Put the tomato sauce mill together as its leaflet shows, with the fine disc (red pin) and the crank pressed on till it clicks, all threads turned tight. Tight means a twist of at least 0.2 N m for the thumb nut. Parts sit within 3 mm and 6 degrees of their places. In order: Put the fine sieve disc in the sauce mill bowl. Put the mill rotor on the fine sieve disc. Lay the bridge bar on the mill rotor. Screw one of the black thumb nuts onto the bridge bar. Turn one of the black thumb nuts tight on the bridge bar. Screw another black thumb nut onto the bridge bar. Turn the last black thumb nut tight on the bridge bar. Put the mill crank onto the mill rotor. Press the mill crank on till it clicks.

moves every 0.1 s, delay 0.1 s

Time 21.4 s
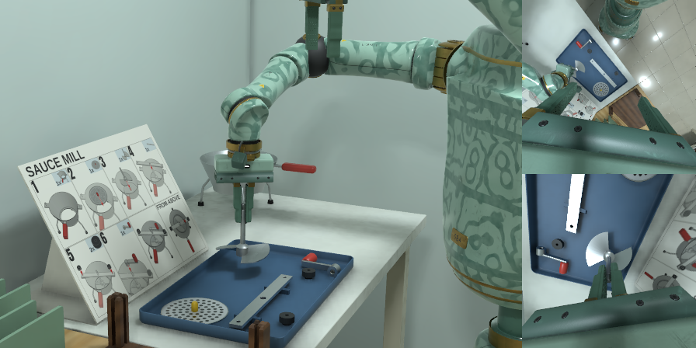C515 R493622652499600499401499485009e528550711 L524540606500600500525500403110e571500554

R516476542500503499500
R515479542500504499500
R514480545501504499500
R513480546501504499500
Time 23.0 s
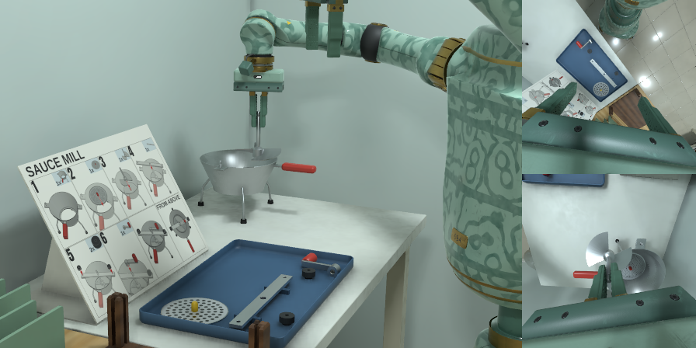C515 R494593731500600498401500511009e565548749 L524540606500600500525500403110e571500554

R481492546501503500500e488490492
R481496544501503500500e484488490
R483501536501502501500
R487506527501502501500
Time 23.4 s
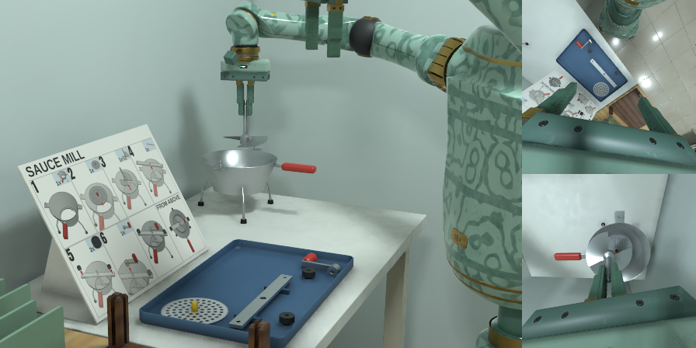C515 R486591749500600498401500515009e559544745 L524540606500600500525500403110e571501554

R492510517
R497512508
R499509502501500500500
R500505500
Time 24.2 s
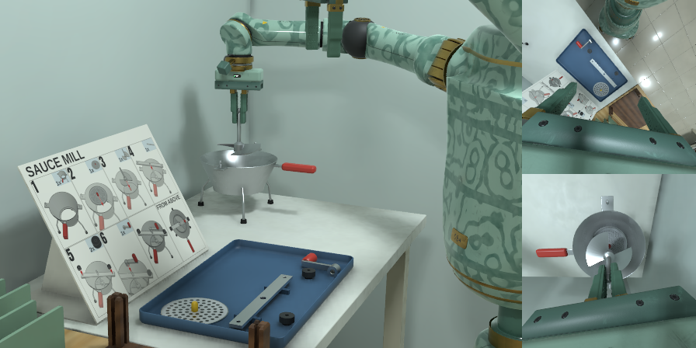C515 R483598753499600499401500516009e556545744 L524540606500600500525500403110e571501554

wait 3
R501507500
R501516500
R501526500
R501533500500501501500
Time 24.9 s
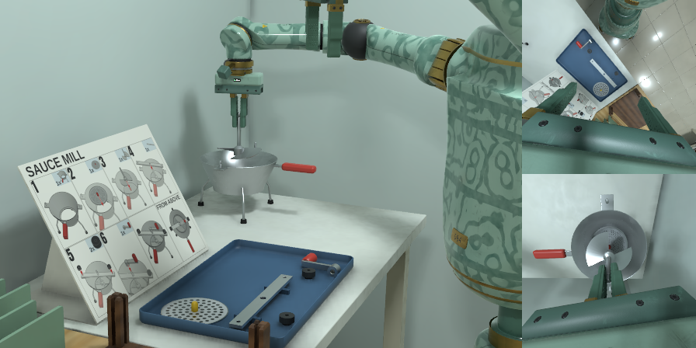C515 R483605753500600499401500516009e556548744 L524540606500600500525500403110e571500554

R501532500
R501525499
R501517499
R501512499
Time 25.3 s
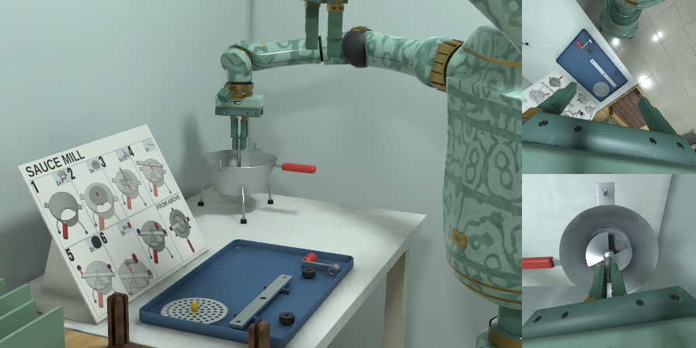C515 R483617753499600499401499517009e556551744 L524540606500600500525500403110e571500554

R500508500
R500506500
R501503500
R501501500
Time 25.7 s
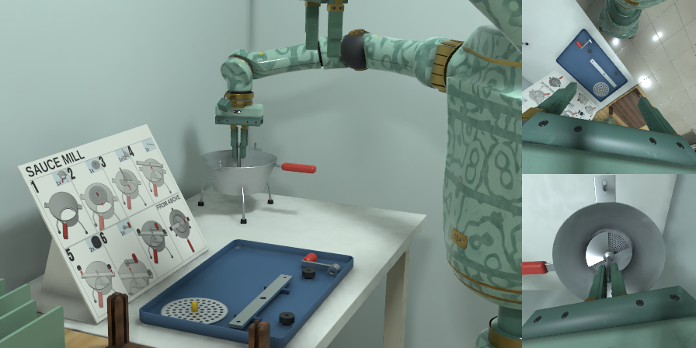C515 R483620753499600499401499517009e555552744 L524540606500600500525500403110e571501554

hold
hold
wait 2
R501500500500500500525
hold
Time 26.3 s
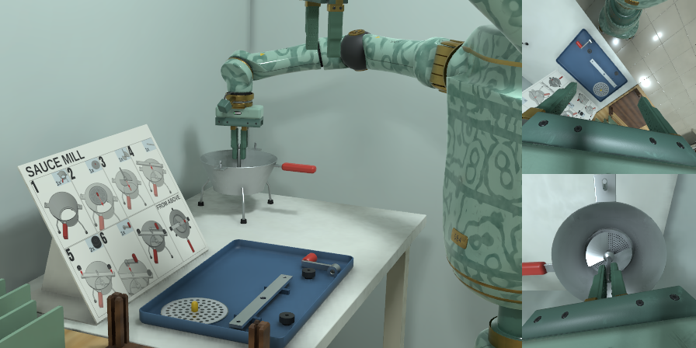C515 R483620753499600499401499517030e555552744 L524540606500600500525500403110e571501554

hold
hold
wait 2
R500492497500500500504
R498485493
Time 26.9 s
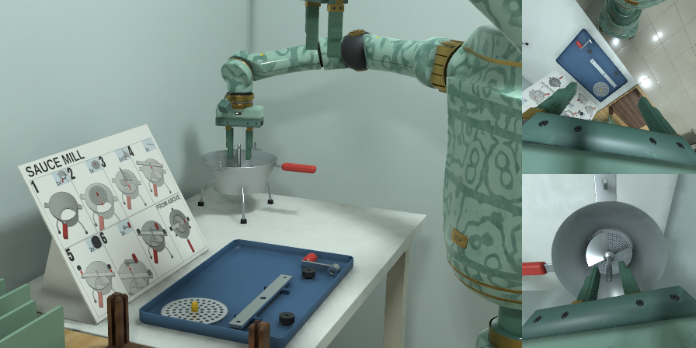C515 R483619753499600499401499517038e555552744 L524540606500600500525500403110e571501554

R495481482
R493480470500501500500
R490483459
R490489452500501500500
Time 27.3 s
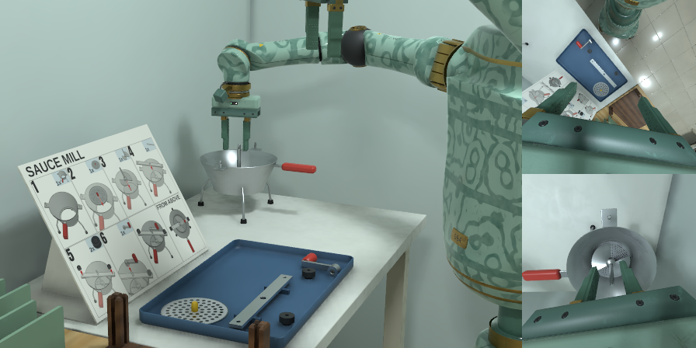C515 R481611740499600499402499518038e554549743 L524539606500600500525500403110e571500554

R491494449500502500500
R492497448e485493489
R493499448500502500500
R494500448
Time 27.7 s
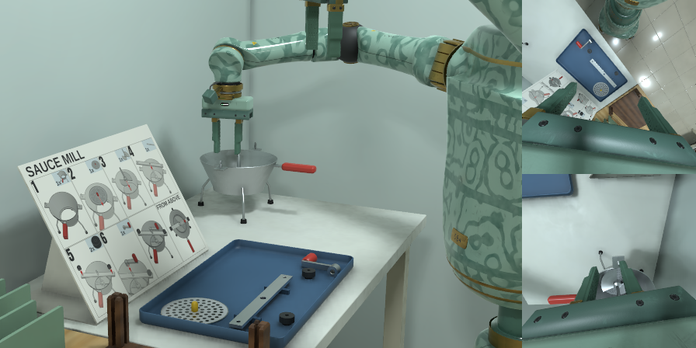C515 R477610718499600500402499521038e548547738 L524539606500600500525500403110e571500554

R496502447499502500500
R498504447499502500500
R499505448499502500500
R500505448500502500500
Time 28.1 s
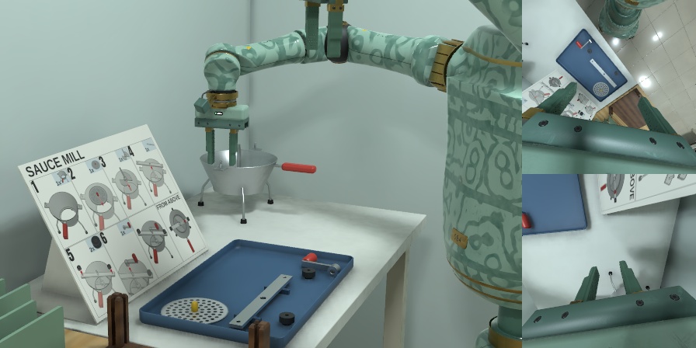C515 R476611695499600499403500524038e540547730 L524540606500600500525500403110e571500554

R502505447500502500500
R504506449499503500500
R505507449499503500500
R507508449500502500500
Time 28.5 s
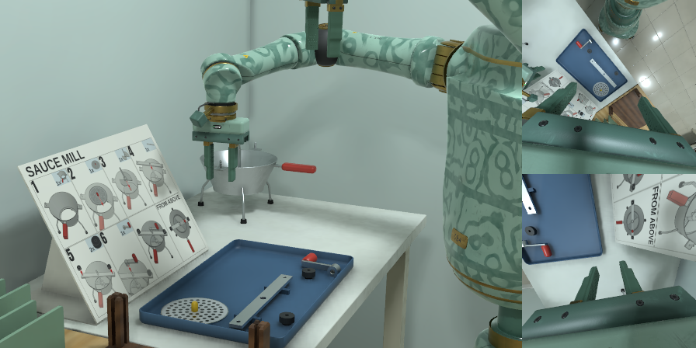C515 R478614671500600499404500528038e532548720 L524540606500600500525500403110e571500554

R509508449500502500500
R510508449499502501500
R511508449499502501500
R512509450500502500500
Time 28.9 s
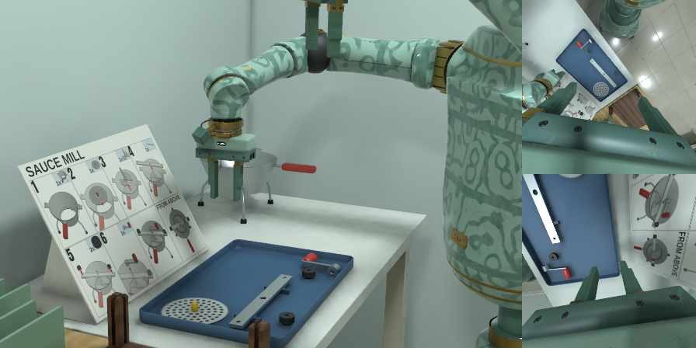C515 R484619646500600500405500531038e526550707 L524539606500600500525500403110e571500554

R514509450500502500500
R515510452500502500500
R517511452499502500500
R518512452
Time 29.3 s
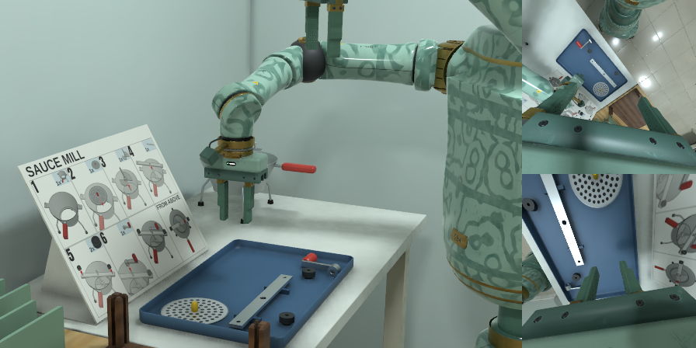C515 R490623627500600500406500534038e522554692 L524540606500600500525500403110e571500554

R519513453500501501500
R519516456500501501500
R518518461499501500500
R515519469
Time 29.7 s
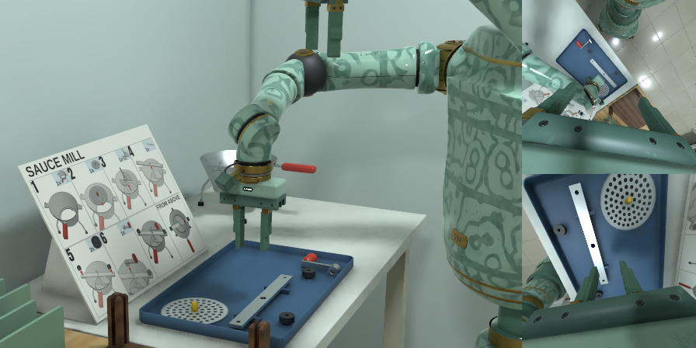C515 R499631606500600500407501536038e521559676 L524540606500600500525500403110e571500554

R510518481
R505515491
R502511497
R500507500
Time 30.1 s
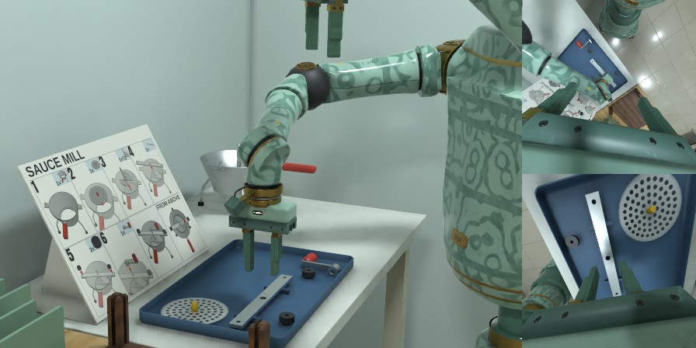C515 R501638602500600499407501536038e522564670 L524540606500600500525500403110e571500554

R500504500
R501503500
R501501500
hold
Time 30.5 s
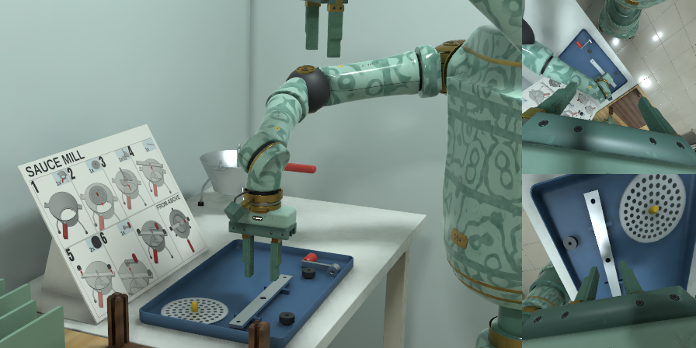C515 R501639602500600499407501536038e522565670 L524540606500600500525500403110e571500554

hold
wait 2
R501508500
R502517500501501501500
R502521500
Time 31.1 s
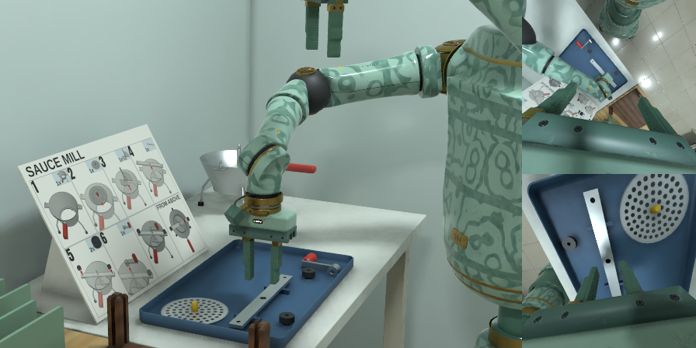C515 R501642602500600500407500536038e522567669 L524540606500600500525500403110e571500554

R501520500
R501515501
R501509501
R501505500
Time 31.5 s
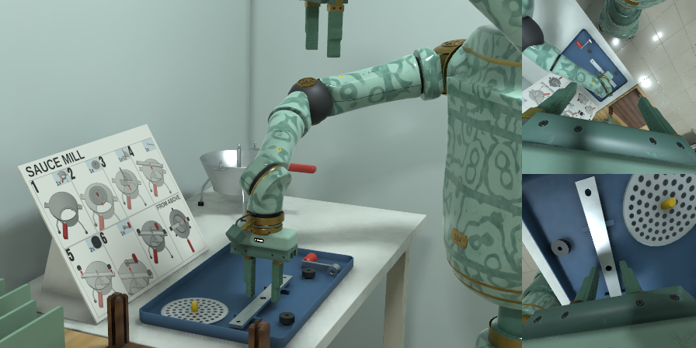C515 R502649602500600500407500537038e523571668 L524540606500600500525500403110e571500554

R500502500
R500501500
hold
hold
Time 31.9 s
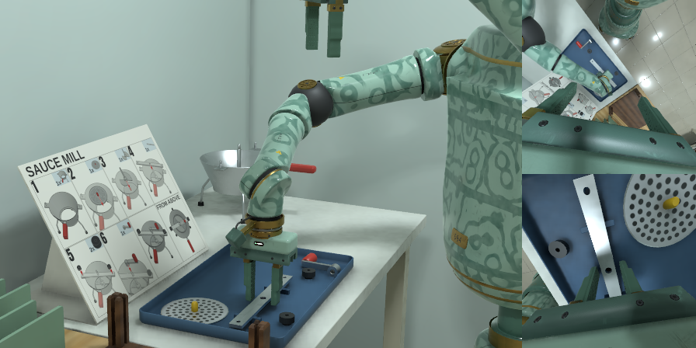C515 R502650602499600500407500537038e523571668 L524540606500600500525500403110e571500554

R501499500500500500462
hold
hold
hold
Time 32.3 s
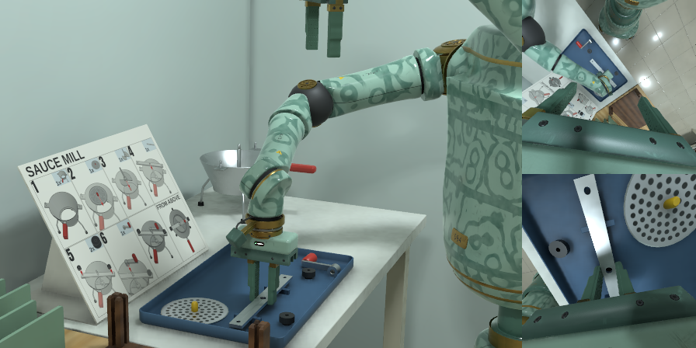C515 R502650602500600500407500537024e523571668 L524540606500600500525500403110e571500554

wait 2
R500493501
R500486503
R499479511
R498476522
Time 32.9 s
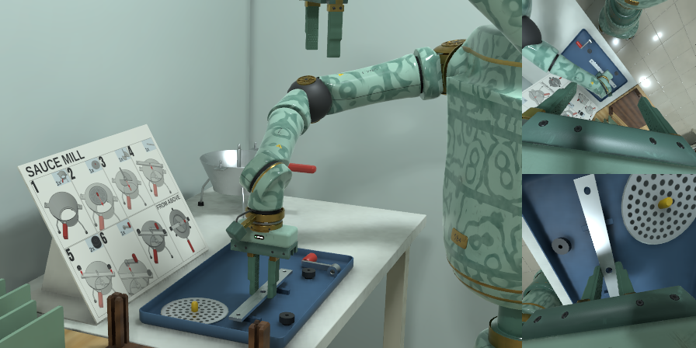C515 R501643606499600500407499537024e522568671 L524540606500600500525500403110e571500554

R497475534
R497476542500500499500
R497479546
R496481548
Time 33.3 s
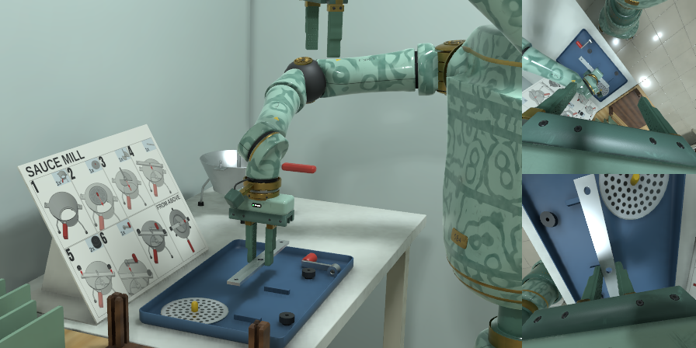C515 R499635622499600499407499537024e521560689 L524540606500600500525500403110e571501554

R496482547
R496483549
R496484549
R496484549
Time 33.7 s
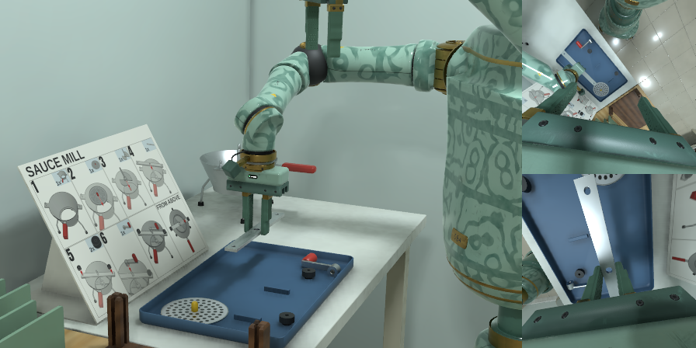C515 R497627643499600499407499536024e526554708 L524540606500600500525500403110e571501554

R496485548
R495486549
R495486550
R496487549500500499500
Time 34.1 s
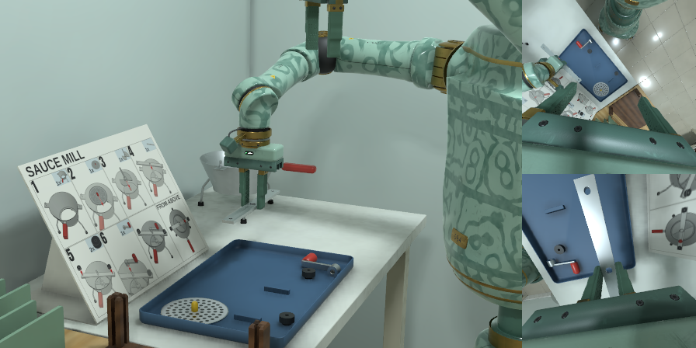C515 R494621667499600499407500536024e535551724 L524540606500600500525500403110e571501554

R496487549
R496487548
R496487549
R495487550500499500500
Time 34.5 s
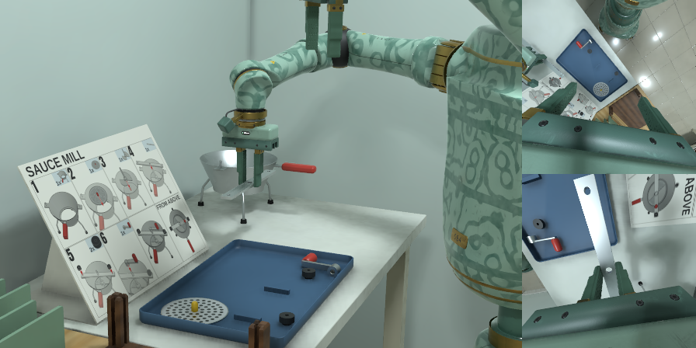C515 R492615688500600499407500536024e545549735 L524540606500600500525500403110e571501554

R495488548
R495488548
R495488549
R496489550
